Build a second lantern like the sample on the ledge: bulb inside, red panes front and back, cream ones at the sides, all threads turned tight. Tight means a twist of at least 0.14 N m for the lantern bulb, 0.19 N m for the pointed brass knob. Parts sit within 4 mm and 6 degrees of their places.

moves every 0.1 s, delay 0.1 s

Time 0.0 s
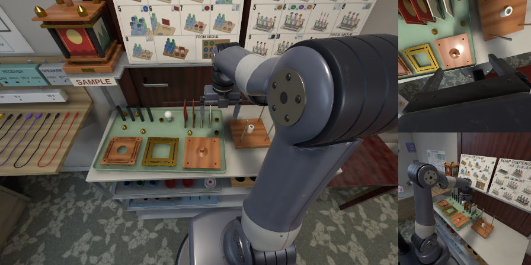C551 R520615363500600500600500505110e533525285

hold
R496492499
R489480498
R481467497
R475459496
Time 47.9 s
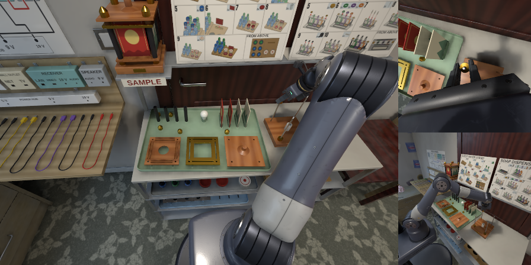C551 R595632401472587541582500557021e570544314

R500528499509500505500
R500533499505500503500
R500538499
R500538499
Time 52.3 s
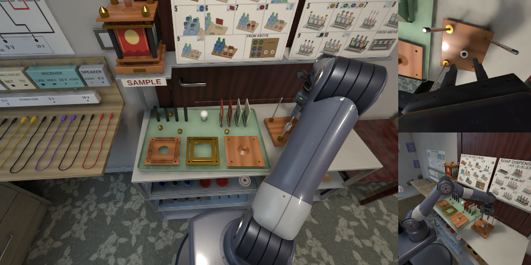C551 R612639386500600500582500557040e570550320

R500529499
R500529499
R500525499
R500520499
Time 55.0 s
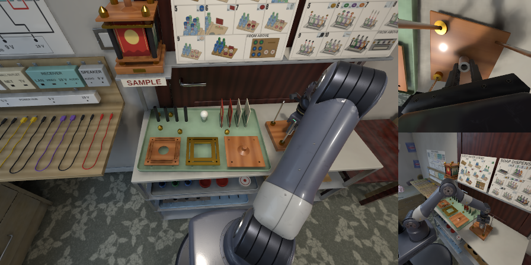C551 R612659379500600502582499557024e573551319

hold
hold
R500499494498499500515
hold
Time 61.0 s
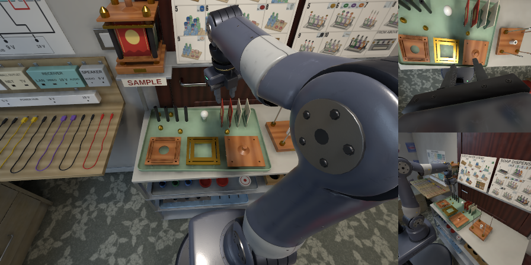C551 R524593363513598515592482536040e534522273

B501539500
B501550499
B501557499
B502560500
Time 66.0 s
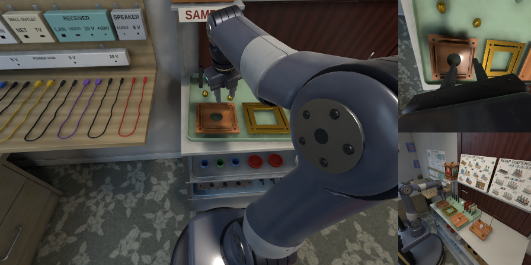C551 R522593364514598515592481535039e535522274

R473509515503503498500
R467511519504504498500
R462514522504505497500
R460514523504505497500
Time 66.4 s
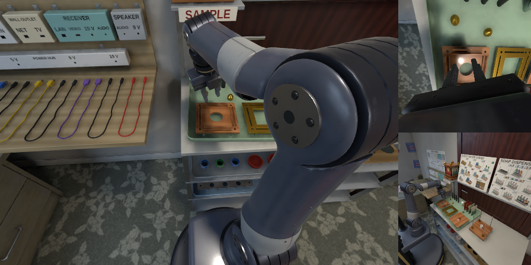C551 R509598372519596519593476529034e529524283

R459514523505505497500
R461513523505504497500
R465513524502504497500
R469513525500505498500
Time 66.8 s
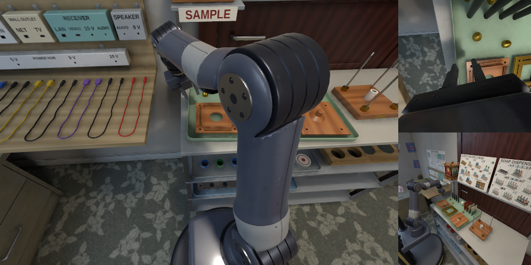C551 R492604382525594523593470521034e518530297

R476511526497504499500
R483508526495503499500
R489507525493503499500
R493506523493503500500
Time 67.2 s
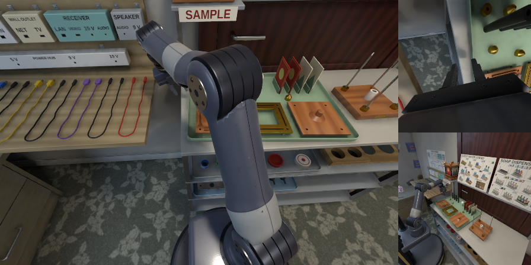C551 R484608394529595514593469518034e509542312

R495506522493503500500
R496505521492503500500
R496504519493502500500
R497503516495502500500
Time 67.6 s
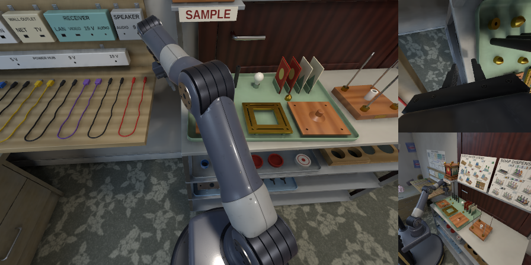C551 R481611403529596502594471517034e503556327

R499502509497501500500
hold
hold
hold
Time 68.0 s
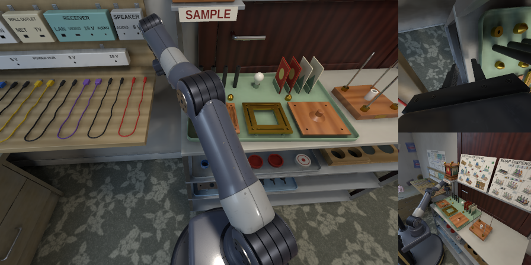C551 R481611405529596499594472517034e502562331

hold
hold
R501498498
hold
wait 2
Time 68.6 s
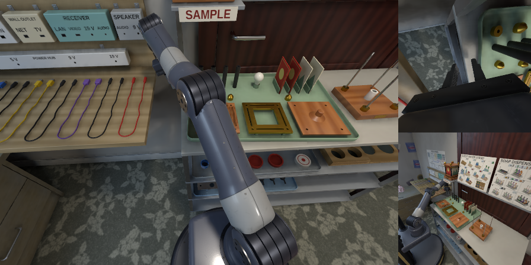C551 R481611405529596499594472517034e502562330

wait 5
R506498503501502502500
R512497507502504503500
R515497509502506503500
R515498509502506503500
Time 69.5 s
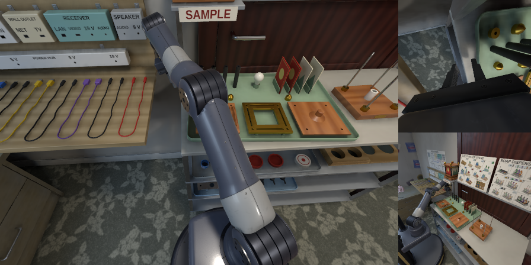C551 R484611407526596500596474513034e505562332

R515498510502505503500
R515497510502505503500
R514497509502505503500
R515497509502505503500
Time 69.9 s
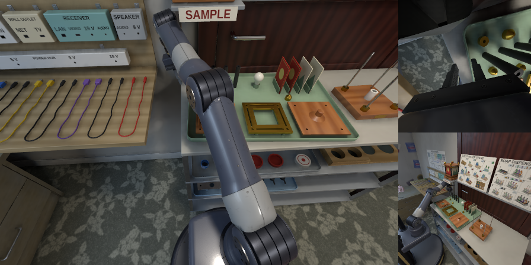C551 R490610412522598500597478504034e509562334

R515497509502505503500
R515498509502504504500
R513498508501502505500
R512498506501501505500
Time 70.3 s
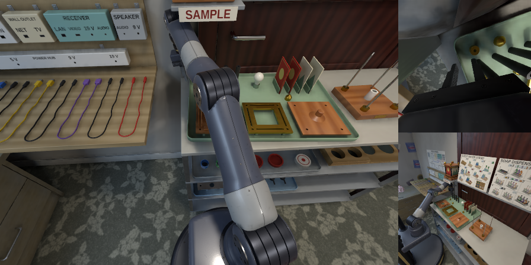C551 R496609416517599501599483497034e513563336

R510500505501500505500
R510499505500499505500
R509500505500499505500
R509500505500499505500
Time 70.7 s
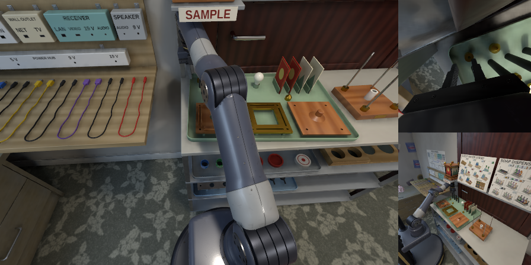C551 R500609419510600502600491498034e517562337

R509499505500499505500
R509500504500499504500
R506499502
R502499500
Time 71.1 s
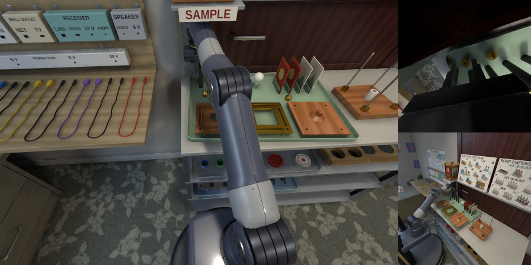C551 R504610421503600502600497499034e520563338

R500500499500500501500
hold
hold
hold
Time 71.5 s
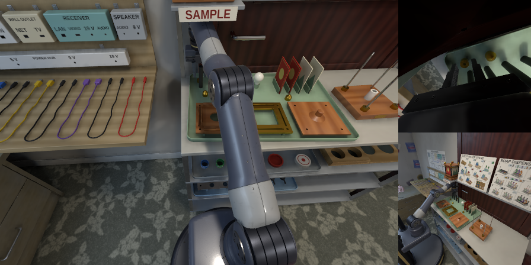C551 R504610421502600502600498499034e520563338

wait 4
R500503500500499500500
R500507500500498501500
R500509499500498501500
R501507499
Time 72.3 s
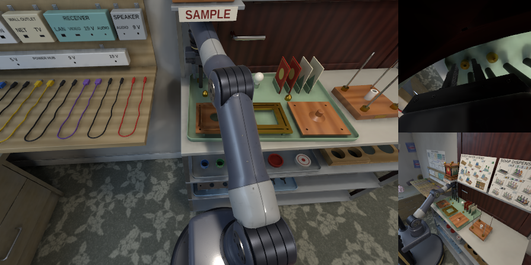C551 R503612421501600502600499501034e520562337

R500508500500499501500
R500508500500498501500
hold
R501500499
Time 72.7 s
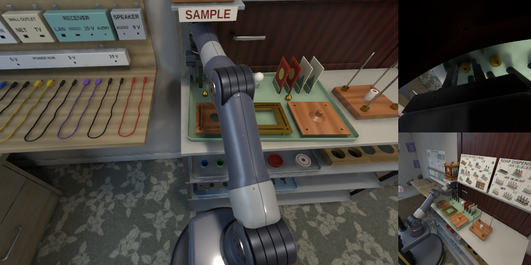C551 R503615421501600502600499503034e520562337

hold
hold
R501499499500500500497
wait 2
R500499499500500500497
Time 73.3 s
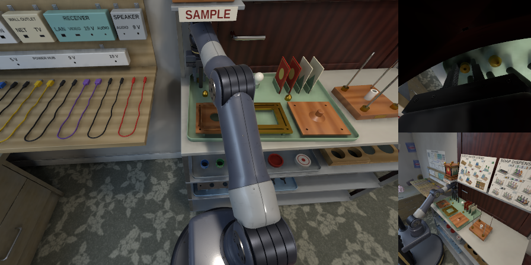C551 R503616421501600502600499503031e520562337

hold
R501500499500500500497
hold
R501499500501500501497
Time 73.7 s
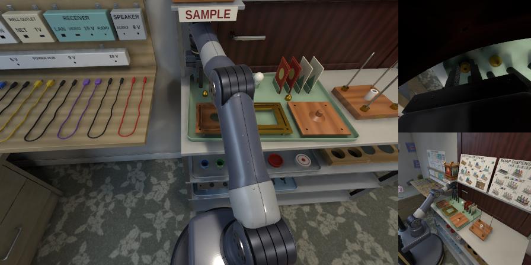C551 R503616421501600501600499503025e520562337

hold
R501499499500500500497
hold
R500499499
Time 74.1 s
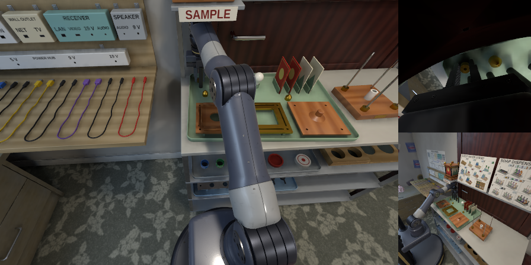C551 R503616421500600502600500503022e521562337

hold
hold
hold
R501495499500498500500
R501491499500496499500
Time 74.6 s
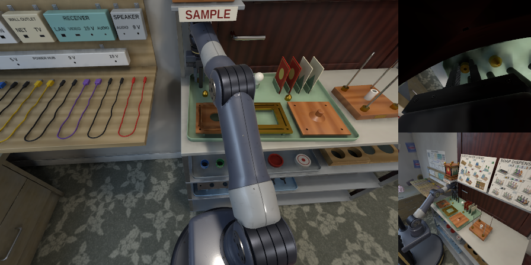C551 R503615421500600502600500504022e521562337

R502490498500495499500
R502490498500495499500
R502489499501496499500
R500491498501496498500
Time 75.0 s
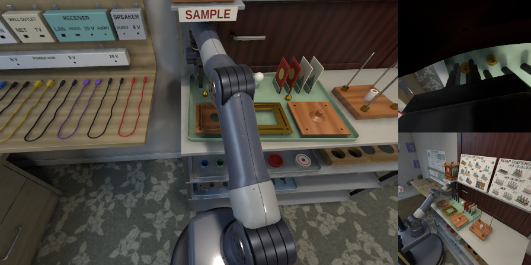C551 R504611421502600502599498511022e520562337

R498494496499495497500
R495497494498495495500
R493499493498495494500
R492497492499494494500
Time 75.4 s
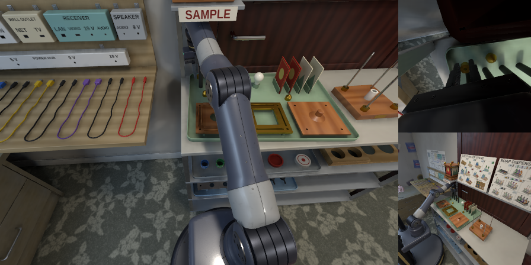C551 R502610419508600501598492519022e517563337

R492497492498494494500
R492497493498494494500
R493499493499495494500
R493498493499494494500
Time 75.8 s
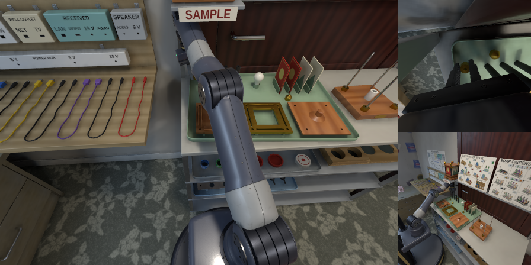C551 R498609416517598500595483527022e513564336

R493497493499494494500
R492498493499494494500
R493498493499494494500
R493498493499494494500
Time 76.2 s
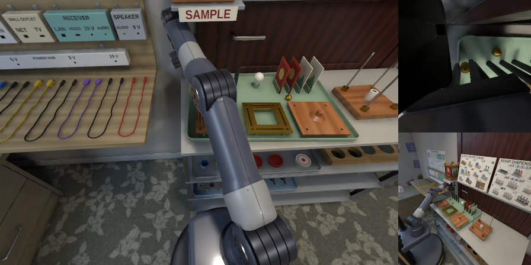C551 R494608414526596500590475536022e509565335

R494498493499492494500
R495499492500490495500
R496499492500489496500
R496499492500488497500
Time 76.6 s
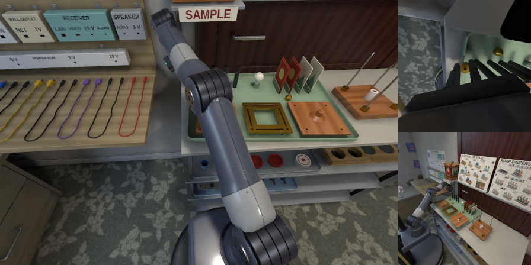C551 R492608411534594503582469549022e506561331

R496498489501488497500
R498495483501487497500
R502491471501485496500
R505487460500484496500
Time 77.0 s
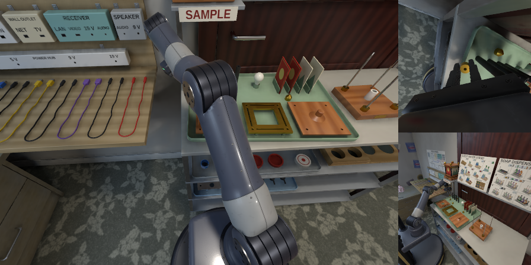C551 R491607403537592512568464564022e507549321

R506485456500484497500
R506486458500485498500
R505489467500488498500
R506492476500492498500
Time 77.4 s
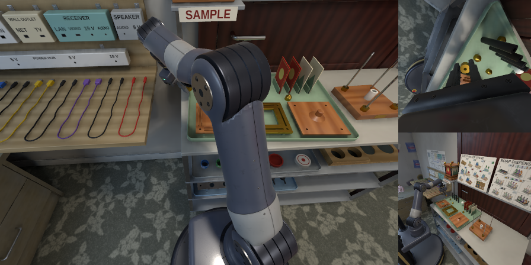C551 R493601386537590520551462577022e514534303

R514496480499499500500
R525498480499505503500
R537500478498510505500
R544501474498512505500
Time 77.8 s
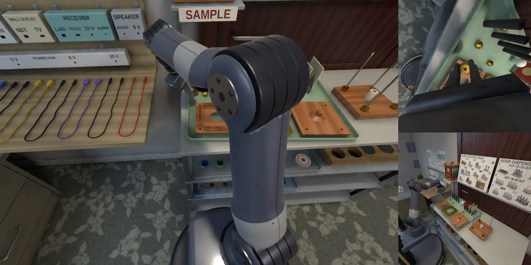C551 R502601378535592518556464575022e521529294

R547501471498513505500
R547501470498513506500
R546501471498513506500
R546501472498513505500
